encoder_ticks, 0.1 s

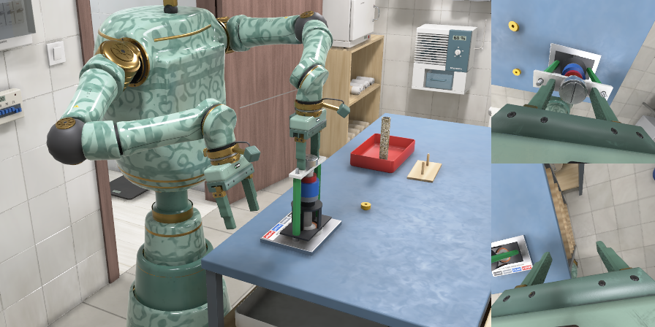R joints 53 66 -52 117 95 -101 76, 454 -334 183, 29 1 -96, 0 -100 -1, 85. L joints 104 0 -108 75 131 -89 98, 470 -43 209, 1 0 -100, 0 -100 0, 66. Torso joints 420. Base. Camera 1056 -1315 753, -48 80 -37, 86 51 -2
2653,2796,1451,3374,3134,896,2916,85,3227,2047,814,2900,3535,1030,3161,66,420,0,0,2048

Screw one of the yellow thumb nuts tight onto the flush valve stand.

2653,2796,1451,3374,3134,896,2916,85,3255,2054,824,2909,3565,1008,3171,66,420,0,0,2048
